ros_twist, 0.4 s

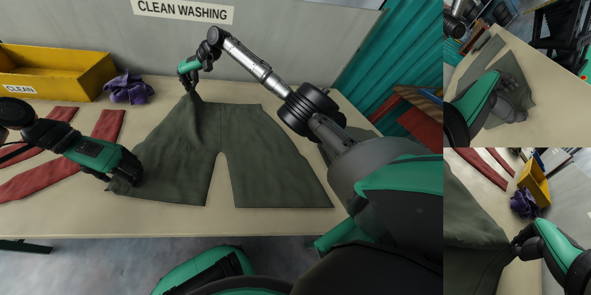R 720 -187 901, 19 -6 -98, 52 85 5, 0, tips 14 36 125, 21 50 126, 2 50 126, -12 47 122, -28 49 110. L 433 102 836, -2 -4 -100, 53 85 -4, 61, tips 15 -8 124, 21 -84 125, 4 -85 125, -13 -84 122, -27 -87 109. Base. Head -26 40. Camera 161 -37 1224, 55 -33 -77, -43 -90 9

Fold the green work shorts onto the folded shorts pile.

right_twist: {linear: {x: 0.000, y: 0.000, z: 0.000}, angular: {x: 0.00, y: 0.00, z: 0.00}}
right_gripper: {position: 0.000}
right_thumb: {thumb_x: 0.000, thumb_y: 0.000, thumb_z: 0.000}
right_index: {index_x: 0.000, index_y: 0.000, index_z: 0.000}
right_middle: {middle_x: 0.000, middle_y: 0.000, middle_z: 0.000}
right_ring: {ring_x: 0.000, ring_y: 0.000, ring_z: 0.000}
right_little: {little_x: 0.000, little_y: 0.000, little_z: 0.000}
left_twist: {linear: {x: -0.005, y: -0.008, z: -0.001}, angular: {x: 0.00, y: 0.00, z: 0.00}}
left_gripper: {position: 0.048}
left_thumb: {thumb_x: 0.001, thumb_y: -0.014, thumb_z: 0.000}
left_index: {index_x: 0.000, index_y: 0.019, index_z: 0.000}
left_middle: {middle_x: 0.000, middle_y: 0.020, middle_z: 0.001}
left_ring: {ring_x: 0.000, ring_y: 0.017, ring_z: 0.000}
left_little: {little_x: 0.000, little_y: 0.021, little_z: 0.000}
cmd_vel: {linear: {x: 0.000, y: 0.000}, angular: {z: 0.000}}
head: {pan: 0.00, tilt: 0.00}
